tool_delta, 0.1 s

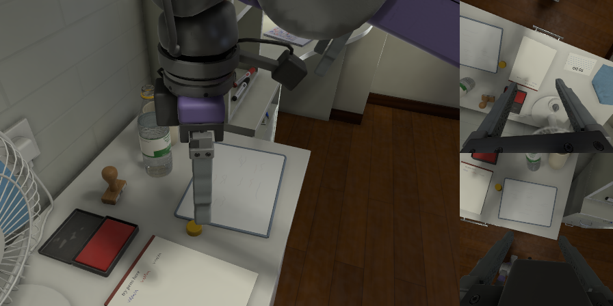R 167 269 591, -33 94 6, 17 0 98, 80. L -25 297 293, -2 100 0, 11 1 -99, 67. Camera 564, 2 64 77, 100 -3 0

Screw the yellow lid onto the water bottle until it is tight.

R532504542503519493500 L497469534501500476496
